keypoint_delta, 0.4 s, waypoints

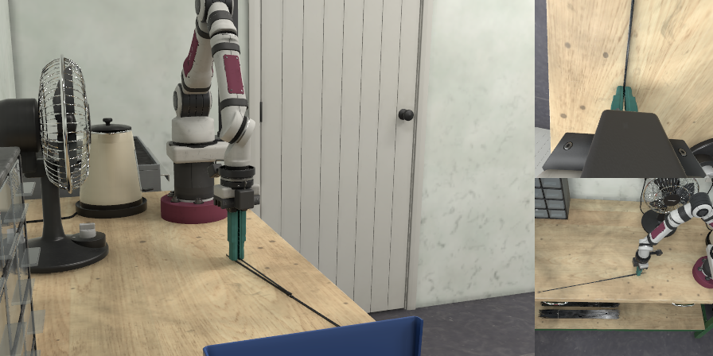R -59 380 1107, -1 100 0, -86 -1 -51, 3. Camera 398, 0 20 98, 100 0 0

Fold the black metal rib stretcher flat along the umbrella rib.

R500500500509500506490500495
